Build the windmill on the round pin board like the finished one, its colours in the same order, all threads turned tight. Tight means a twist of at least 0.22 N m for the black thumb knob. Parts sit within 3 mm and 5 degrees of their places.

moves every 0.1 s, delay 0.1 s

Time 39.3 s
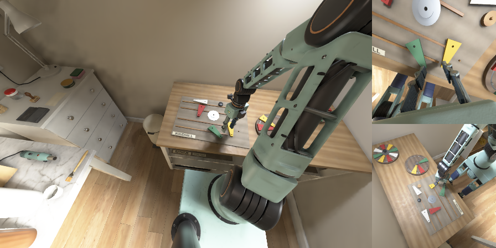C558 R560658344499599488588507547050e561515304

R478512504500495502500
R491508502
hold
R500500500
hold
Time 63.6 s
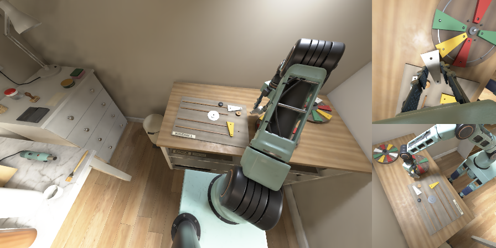C558 R624658377499600494538495408038e576543322

R561500478503489499500
R559501479502489499500
R558503479502490499500
R553508481502491499500
R544513484502492499500
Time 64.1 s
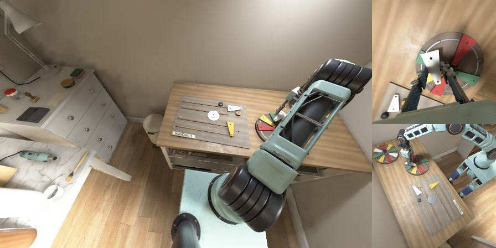C558 R657659365500600499555499417038e594551313

R528517490501495499500
R514516495501497499500
R504510499
hold
hold
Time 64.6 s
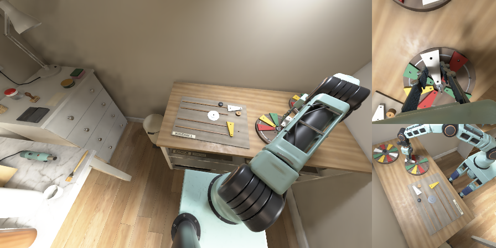C558 R667666361501600501561500421038e603561309

R500500500
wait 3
R500501500500500501500
R500504500
R500506501499500501500
R500505501
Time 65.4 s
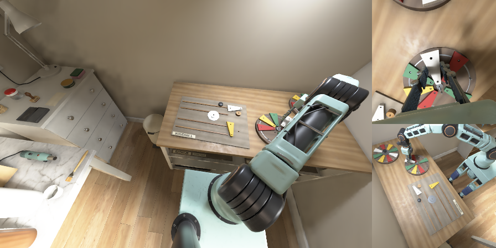C558 R667667361500600500561500421038e603563310

R500505500
R500505500
R500506500
R500506500
R500504500
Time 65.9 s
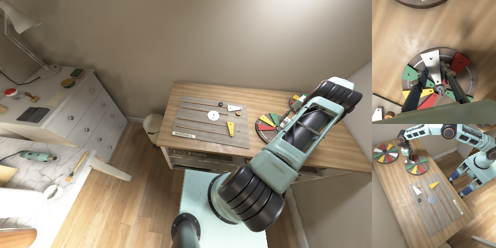C558 R667670361500600500561500421038e603566310

R500502500
hold
hold
R500501500500500500510
R500501500500500500509
hold
